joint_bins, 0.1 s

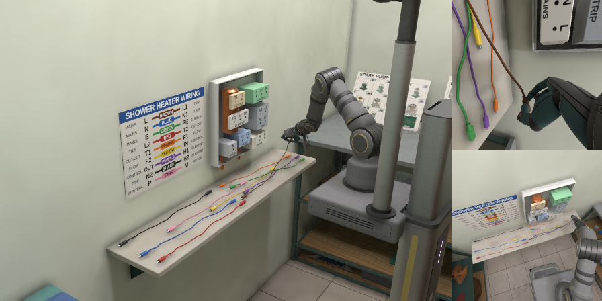R joints 16 46 -23 101 -34 -29 -11, 543 -311 103, 24 -61 -75, 96 26 9, 0, tips 15 33 90, 15 53 91, 5 38 52. Torso joints 590. Base. Camera -470 1410 835, 59 -72 -37, -77 -63 1

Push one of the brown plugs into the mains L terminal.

132 128 129 123 107 120 137 1 129 129 127 129 127 127 128 128 128 128 128 128 128
